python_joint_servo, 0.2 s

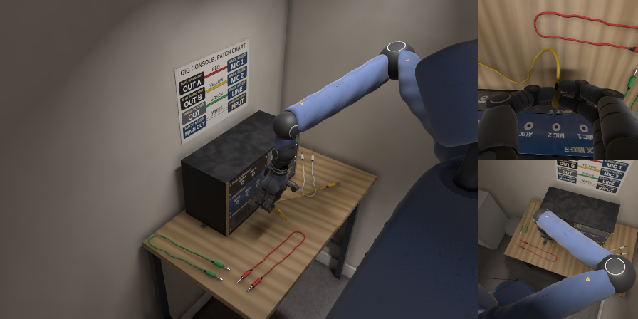R joints 101 35 -115 120 -66 -10 68, 672 -125 896, 16 3 -99, -26 97 -1, 3, tips 0 -16 159, 15 8 160, -15 11 161. Torso joints 721. Base. Camera -124 597 1861, 66 -48 -58, -58 -81 1
arm.servo_j([1.770, 0.603, -2.011, 2.096, -1.161, -0.175, 1.184])
arm.gripper.move(0.003)
arm.move_thumb(0.000, -0.016, 0.159)
arm.move_index(0.015, 0.008, 0.160)
arm.move_middle(-0.015, 0.011, 0.161)
torso.move(0.721)
base.move(0.000, 0.000, 0.000)

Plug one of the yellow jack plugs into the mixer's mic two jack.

arm.servo_j([1.760, 0.579, -2.002, 2.029, -1.157, -0.117, 1.123])
arm.gripper.move(0.000)
arm.move_thumb(0.000, 0.003, 0.147)
arm.move_index(0.015, -0.006, 0.151)
arm.move_middle(-0.015, -0.007, 0.151)
